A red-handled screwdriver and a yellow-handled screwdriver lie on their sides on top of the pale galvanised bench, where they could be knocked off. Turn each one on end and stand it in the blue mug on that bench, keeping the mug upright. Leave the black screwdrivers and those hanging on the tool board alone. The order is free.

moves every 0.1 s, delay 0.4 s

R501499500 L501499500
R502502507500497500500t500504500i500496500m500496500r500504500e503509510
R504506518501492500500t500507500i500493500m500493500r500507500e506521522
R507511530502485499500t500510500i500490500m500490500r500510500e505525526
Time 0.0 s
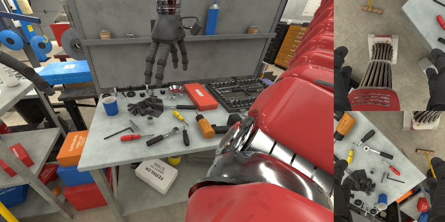C537 R502541354500600500444500417126t518426647i518574647m482574647r482426647e577477320 L423537305500600500555500583126t518574647i518426647m482426647r482574647e411492225

R509517538503477498500t500510500i500490500m500490500r500510500
R510520540504472499500t500509500i500490500m500490500r500510500 L500498499
R510521540504470499500t500507500i500489500m500489500r500511500
R510522538505469499500t500505500i500489500m500489500r500511500
R509522536505468500500t500505500i500489500m500489500r500511500
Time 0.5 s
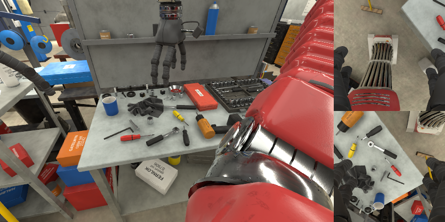C537 R505546366501600502464503407111t518437647i518563647m482563647r482437647e579487330 L423537306500600500555500583126t518574647i518426647m482426647r482574647e411492225

R508521533505468501500t500506500i500489500m500489500r500511500
R508522531505468501500t500507500i500489500m500489500r500511500
R509524530505467501500t500508500i500489500m500489500r500511500
R508524528504468502500t500509500i500489500m500489500r500511500
R507524527504467503500t500509500i500495500m500495500r500505500
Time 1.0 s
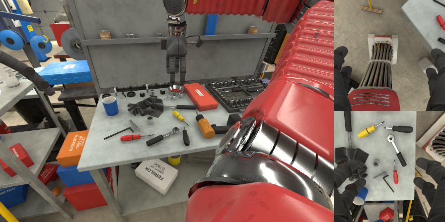C537 R510559386497600509522510403085t518447647i518547647m482547647r482453647e583504340 L423537306500600500555500583126t518574647i518426647m482426647r482574647e411492225

R507524526504466503500t500509500i500495500m500495500r500505500
R507525525504467503500t500509500i500497500m500497500r500503500
R507526525503467503500t500505500
R507526524503467504500t500505500
R506528523502467504500t500504499i500493499m500493499r500507499
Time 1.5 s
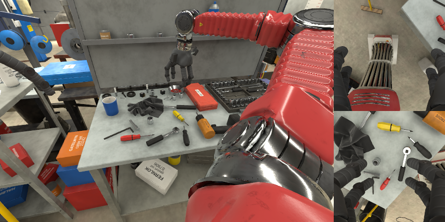C537 R513573402486598511574518435059t518460647i518535647m482535647r482465647e586517344 L423537306500600500555500583126t518574647i518426647m482426647r482574647e411492225

R506529522501467504500t500509498i500486497m500486497r500514497
R505531521501467505500t500501500i500500499m500500499r500500499
R505533520501467504500i500505500m500505500r500495500
R505536520500467504500
R504537517500471504500i500504501m500504501r500496501
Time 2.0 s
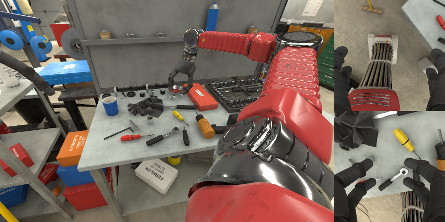C537 R516588415474596502596526491042t518469646i518527646m482527646r482473646e582530349 L423537306500600500555500583126t518574647i518426647m482426647r482574647e411492226

R503539512500475503500
R502533507500483501500
R501526503
R501516502
hold
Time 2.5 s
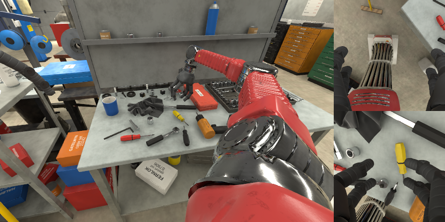C537 R519609424469594485584534542048t518468647i518532647m482532647r482468647e568552357 L423537305500600500555500583126t518574647i518426647m482426647r482574647e411492225

R501499500 L501499499
hold
hold
hold
hold
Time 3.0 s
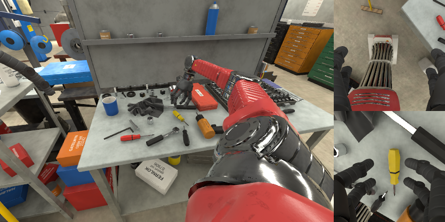C537 R519617425471594483581534547048t518468647i518532647m482532647r482468647e564556358 L423537305500600500556500583126t518574647i518426647m482426647r482574647e411492225

R501497499
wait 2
R499501499
R497512498500499500500
R495523496t500501500i500499500m500499500r500501500
R495527496
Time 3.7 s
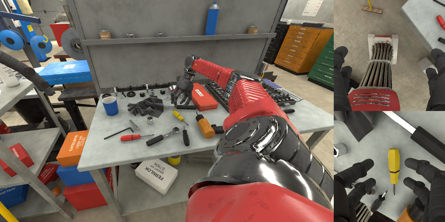C537 R519616425471594483581534547048t518468647i518532647m482532647r482468647e564556358 L423537305500600500555500583126t518574647i518426647m482426647r482574647e411492225

R496527497t500502500i500498500m500498500r500502500
R497520498t500503499i500495499m500495499r500505499
R499513498t500509498i500487497m500487497r500513497
R500507499t500503500i500498500m500498500r500502500
R500504500t500504501i500498501m500498501r500502501
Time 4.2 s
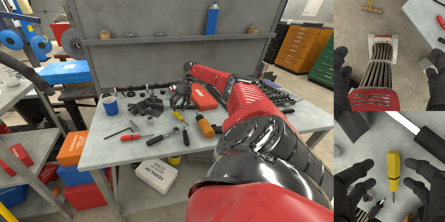C537 R517625424471594483581534548047t518469647i518532647m482532647r482468647e563559358 L423537305500600500555500583126t518574647i518426647m482426647r482574647e411492225

R500501500t500503501i500498502m500498502r500502502
Rt500504500i500497501m500497501
Rt500505500i500496501m500496501r500505500
Rt500505500i500495500m500495500r500506500
Rt500505500i500496500r500506500
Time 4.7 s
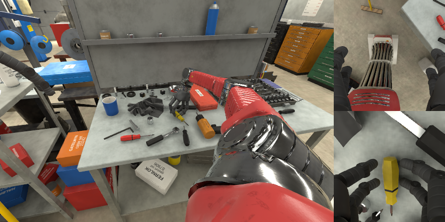C537 R516632424471594483581534548033t518475647i518524646m482524646r482474646e561563358 L423537305500600500555500583126t518574647i518426647m482426647r482574647e411492226

Rt500505500i500495500m500498500r500506500
Rt500499500i500495500m500501500r500500499
Rt500508497i500489496m500489496r500512495
Rt500520490i500473486m500471486r500530485
Rt500532482i500460474m500458474r500543473
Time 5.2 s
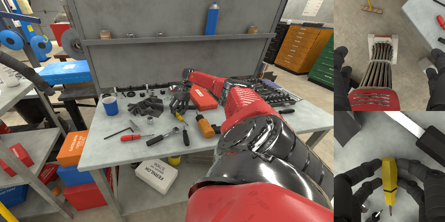C537 R516632424471594483581534548021t518482647i518518647m482520647r482481647e561563358 L423537305500600500555500583126t518574647i518426647m482426647r482574647e411492225

R501497500t500533481i500459472m500457472r500545470
R500488500t500532482m500458474r500545471
R499477500t500531482
R494464499503498501500i500459473
R488454499506497503500
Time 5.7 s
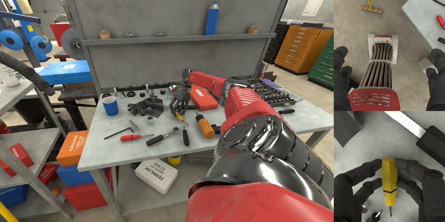C537 R516633424471594483581534548015t519484646i518515645m482517645r482483646e561563358 L423537305500600500555500583126t518574647i518426647m482426647r482574647e411492225

R482449500510496504500
R475449501514494505500
R468453501516493507500
R464458501517493508500
R460462501518493509500
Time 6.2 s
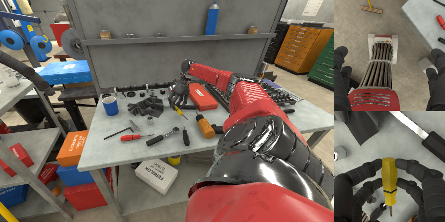C537 R512616424469594488579532553015t519484645i518515645m482517645r482483646e568554357 L423537305500600500555500583126t518574647i518426647m482426647r482574647e411492225

R458466501518493510500
R455468502518493512500
R454472503517493513500
R452475503517494514500
R452478503517495514500
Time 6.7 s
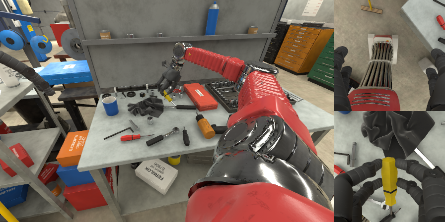C537 R495595425459590511568523569015t519484645i518515645m482517645r482483646e572547356 L423537305500600500555500583126t518574647i518426647m482426647r482574647e411492225

R451481503516494515500
R450484503515494516500
R449488504515495516500
R447491504514496517500
R446494504513496518500
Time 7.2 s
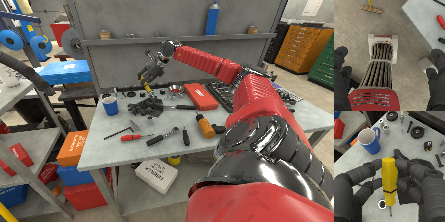C537 R465579428434568533553511584015t519484645i518515645m482517645r482483646e566554358 L423537305500600500555500583126t518574647i518426647m482426647r482574647e411492225

R446498504511496518500
R450504504509496516500
R457508504507498513500
R469509502504499508500
R480509501
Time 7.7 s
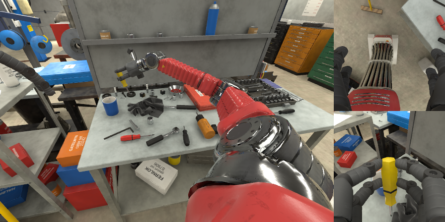C537 R435572430415535539543503590015t519484645i518515645m482517645r482483646e548569359 L423537305500600500555500583126t518574647i518426647m482426647r482574647e411492225

R491505501
R497502499
hold
hold
hold
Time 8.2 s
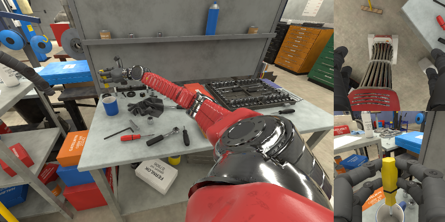C537 R417576432409517538539502592015t519484645i518515645m482517645r482483646e533578357 L423537305500600500555500583126t518574647i518426647m482426647r482574647e411492225

hold
R500510500500500498500
R499522499499500496500
R498533499498500494500
R498538500497500493500
R497539500497500493500
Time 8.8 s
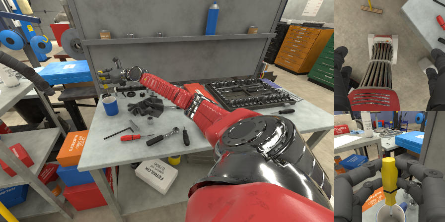C537 R416579432410519538539501592015t519484645i518515645m482517645r482483646e532578357 L423537305500600500555500583126t518574647i518426647m482426647r482574647e411492225

R497536501497500493500
R497529500498500494500
R499521500498500496500t500524488i500467482m500466483r500535481
R500511500499500498500t500508497i500488496m500487496r500513496
R501504500t500499500i500500501m500500501r500500501
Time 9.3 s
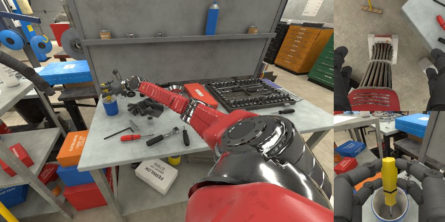C537 R415597432412530537539501592015t519484645i518515645m482517645r482483646e529581356 L423537305500600500555500583126t518574647i518426647m482426647r482574647e411492225

R501500500i500501500m500501500r500499500
hold
Rt500500499i500500499m500500499r500500499
Rt500498499i500502499m500502499r500498499
Rt500495500i500506500m500505500r500495499
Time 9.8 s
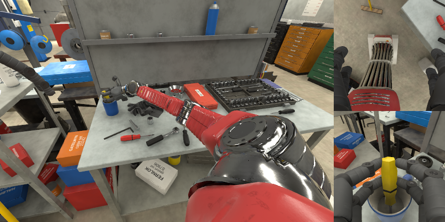C537 R414606432414535536539501592019t519482646i518517647m482519646r482480647e525582355 L423537305500600500555500583126t518574647i518426647m482426647r482574647e411492225

Rt500493501i500507500m500506501
Rt500496501i500505501m500504501r500497500
Rm500501501
R502497499t500498500i500503500m500502500r500497500
R509492496t500494500i500506500m500505500r500494500
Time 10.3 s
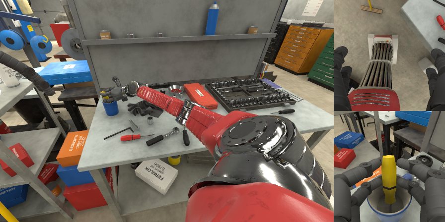C537 R414607432414536536539501592029t519477646i518522646m482523646r482477646e525582355 L423537305500600500555500583126t518574647i518426647m482426647r482574647e411492225

R518487490500500499500t500493500i500507500m500507500r500493500
R528480481499500496500
R533475472498498492500
R534473463496496485500
R532477456496494478500
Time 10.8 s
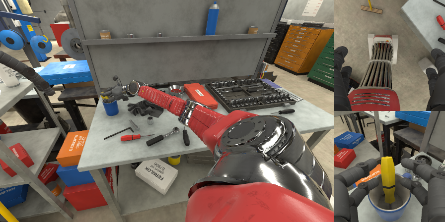C537 R418604430414536536539501592042t519471646i518529646m482529646r482471646e531581355 L423537305500600500555500583126t518574647i518426647m482426647r482574647e412492225

R527483454497493474500
R523488454498492472500
R521493454500491471500
R519498454502490470500
R517504455505489470500
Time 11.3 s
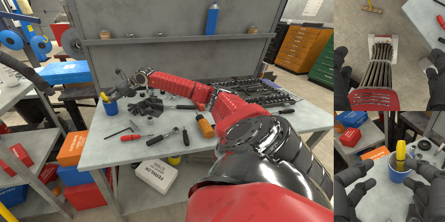C537 R435594410428563528532494595047t519468646i518531646m482532646r482469646e552566360 L423537305500600500555500583126t518574647i518426647m482426647r482574647e411492226

R515509456507489470500
R515518456508489471500
R513525461508489474500
R511534468508490478500
R508537476506492484500
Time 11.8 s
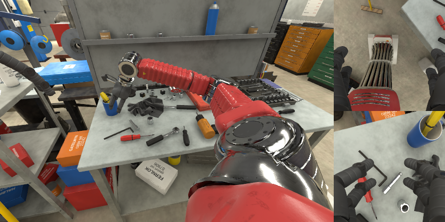C537 R446596386466591525507476597047t519468646i518532646m482532646r482469646e545562362 L423537305500600500555500583126t518574647i518426647m482426647r482574647e411492225

R505531487503496492500
R502523494
R501512498
hold
hold
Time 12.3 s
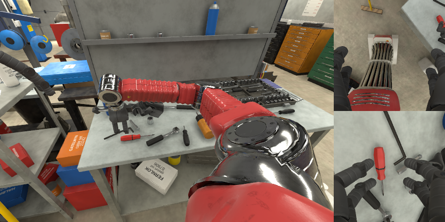C537 R452613371493594534483466592047t519468646i518532646m482532646r482469646e537567361 L423537305500600500555500583126t518574647i518426647m482426647r482574647e411492225

R500511502
R499524504t500501500i500499500m500499500
R499529504t500503499i500495499m500495499r500505499
R499525504t500501500i500499500m500499500r500501500
R500520502t500503500i500495500m500495500r500505500
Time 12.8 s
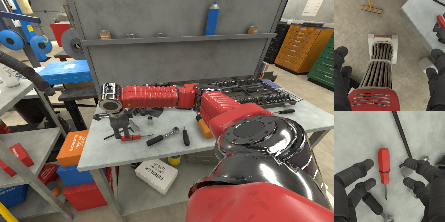C537 R452619371493594534483466592047t519468646i518532646m482532646r482469646e537569361 L423537305500600500555500583126t518574647i518426647m482426647r482574647e411492225

R500513501t500509498i500487497m500487497r500513497
R501508500t500502501i500498501m500498501r500502501
R501504500t500503501i500498501m500498501r500502501
Rt500501502i500498502m500498502r500501502
Rt500502501
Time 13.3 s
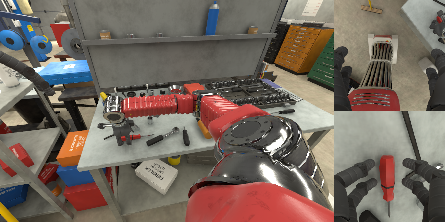C537 R451631373494594533483466592041t519471646i518528646m482528646r482472646e537573359 L423537305500600500555500583126t518574647i518426647m482426647r482574647e411492225

Rt500503501i500494500m500495500r500504501
Rt500503501i500494500m500494500r500504501
Rt500503501i500494500m500494500r500501501
Rt500504501i500499500m500499500r500499500
Rt500507497i500488495m500488495r500512496
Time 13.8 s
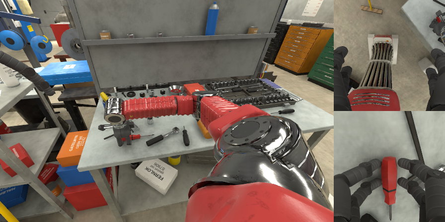C537 R451632373493594533482466592025t519480646i518521647m482521647r482479646e537574359 L423537305500600500555500583126t518574647i518426647m482426647r482574647e411492226

Rt500519491i500471485m500470485r500530486
Rt500529483i500457472m500456472r500543474
Rt500530482i500455470m500455470r500544471
R501498500r500543472
R501489500t499528484
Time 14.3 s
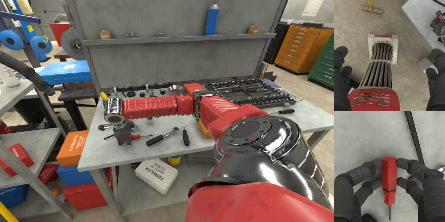C537 R451633373493594533483466592017t519484646i518517646m482518647r482482646e537574359 L423537305500600500555500583126t518574647i518426647m482426647r482574647e411492225

R500478501r500542473
R498464503499501503500
R497454506497503506500
R495448512495505510500
R493446518494507515500
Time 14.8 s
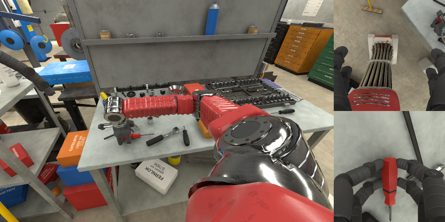C537 R451630373493594533483466592015t519485645i518516646m482518646r482483645e537573359 L423537305500600500555500583126t518574647i518426647m482426647r482574647e411492225

R491448522494508518500
R489452525494508520500
R487456528493508521500
R486460530494508523500
R486465532495508524500
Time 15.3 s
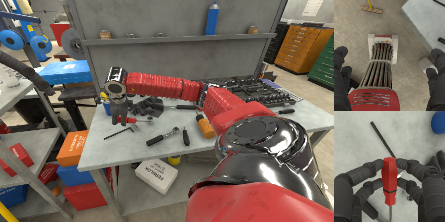C537 R447602381475593527499472596015t518485645i518516646m482518646r482483645e542563362 L423537305500600500555500583126t518574647i518426647m482426647r482574647e411492225

R485467534496508525500
R484472534498507525500
R482476535499506525500
R481479538500506526500
R480482540501506526500e492519496
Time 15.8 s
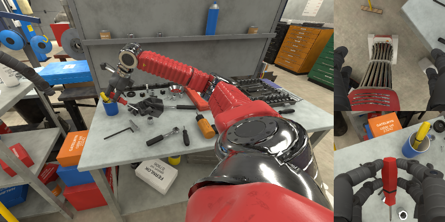C537 R439583396445580523521486597015t518485645i518516646m482518646r482483645e546560362 L423537305500600500555500583126t518574647i518426647m482426647r482574647e411492225

R479488541503506526500e485523496
R477493541504506525500
R478500540505505522500
R480506536505504517500
R485509527503503510500
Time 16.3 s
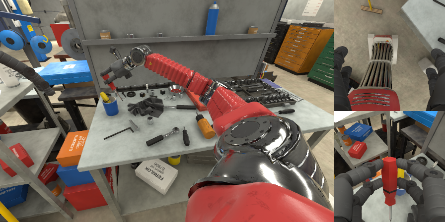C537 R426570420415543531536502593015t518485645i518516646m482518646r482483645e544567361 L423537305500600500555500583126t518574647i518426647m482426647r482574647e411492225

R490508517
R495505507
R499501501501500500500
hold
hold
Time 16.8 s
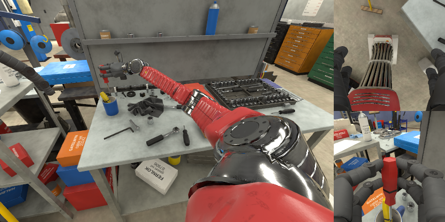C537 R417571437409518538540507591015t518485645i518516646m482518646r482483645e531575358 L423537305500600500555500583126t518574647i518426647m482426647r482574647e412492225

R501507499
R501517498
R502525497
R503527497
R504528496
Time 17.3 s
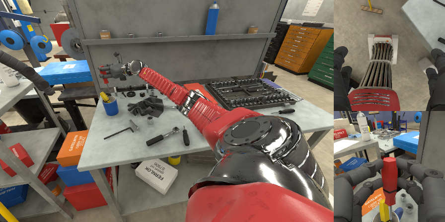C537 R417574438409518538540506591015t518485645i518516646m482518646r482483645e527576358 L423537305500600500555500583126t518574647i518426647m482426647r482574647e411492225

R505527496
R504524496
R504519497
R503517497
R503514497
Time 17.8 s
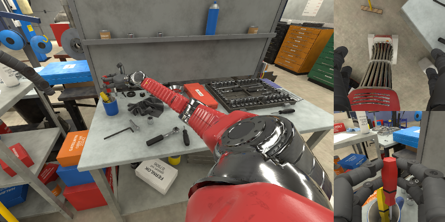C537 R418588437409518538540506591015t518485645i518516646m482518646r482483645e528582355 L423537305500600500555500583126t518574647i518426647m482426647r482574647e411492225

R502510497
R502506498
R502503499t500528484m500455469r500542474
R501501499
hold
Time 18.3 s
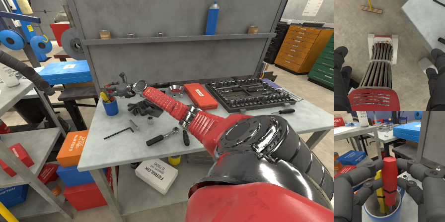C537 R419599435409518538540506591015t518485645i518516646m482518646r482483645e528588352 L423537305500600500555500583126t518574647i518426647m482426647r482574647e411492225

hold
hold
Rt500521490i500464480m500463480r500533483
Rt500508497i500486495m500486495r500512496
Rt500499500i500500501m500500501r500500501
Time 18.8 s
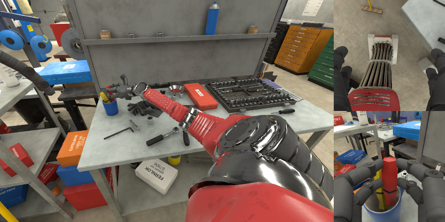C537 R420600435409518539540506591015t519485645i518516646m482518646r482483645e528589351 L423537305500600500555500583126t518574647i518426647m482426647r482574647e411492225

Ri500501500m500501500r500499500
hold
Rt500500499i500500499m500500499r500500499
Rt500498499i500502499m500502499r500498499
Rt500492500i500507499m500506499r500493500
Rt500487501i500512499m500510499r500488500
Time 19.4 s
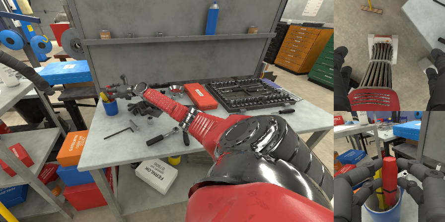C537 R419600435409518538540506591020t519483645i518519647m482520647r482481646e528589351 L423537305500600500555500583126t518574647i518426647m482426647r482574647e411492225

Rt500490502i500509500m500508500r500491501
Rm500504500r500495501
hold
R502498499t500498500i500502500m500502500r500498500
R508495497t500494500i500505500m500506500r500495500
R516491494r500495500
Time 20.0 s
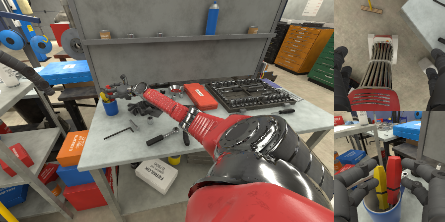C537 R420600435409518538540506591042t519471646i518529646m482529646r482471646e528589351 L423537305500600500555500583126t518574647i518426647m482426647r482574647e411492225

R527484489
R534476486500499500500
R536467484499494499500
R535459485498490497500
R529457489499488496500
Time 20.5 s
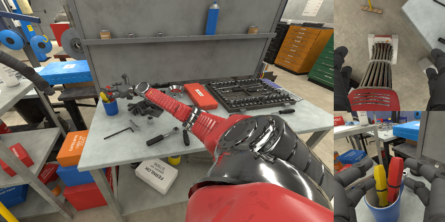C537 R424598433410518539540507591052t519465647i518533646m482534646r482466646e538587352 L423537305500600500555500583126t518574647i518426647m482426647r482574647e412492225

R522457492499488497500
R514464495499491498500
R508474497499494499500
R504485499500497499500
R501494499
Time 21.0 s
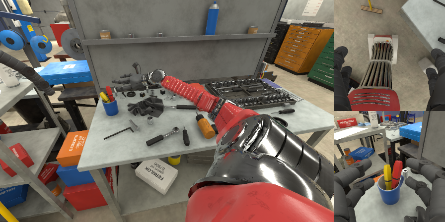C537 R441579426406523526528506596054t519465647i518534646m482535646r482466646e557575355 L423537305500600500555500583126t518574647i518426647m482426647r482574647e411492225

hold
hold
hold
R501499500
hold
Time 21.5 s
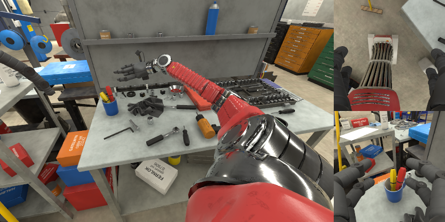C537 R444570424405525519521507598054t519465647i518534646m482535646r482466646e557572356 L423537305500600500555500583126t518574647i518426647m482426647r482574647e411492225

hold
hold
hold
hold
hold
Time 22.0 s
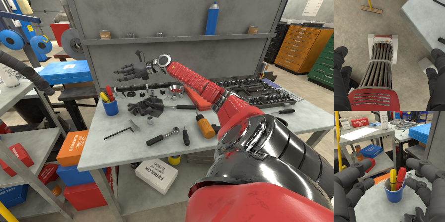C537 R444570424405525519521507598054t519465647i518534646m482535646r482466646e557572356 L423537305500600500555500583126t518574647i518426647m482426647r482574647e411492225

hold
hold
hold
hold
hold
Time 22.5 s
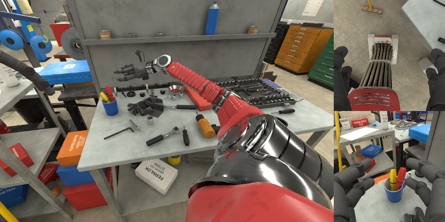C537 R444570424405525519521507598054t519465647i518534646m482535646r482466646e557572356 L423537305500600500555500583126t518574647i518426647m482426647r482574647e411492225

done
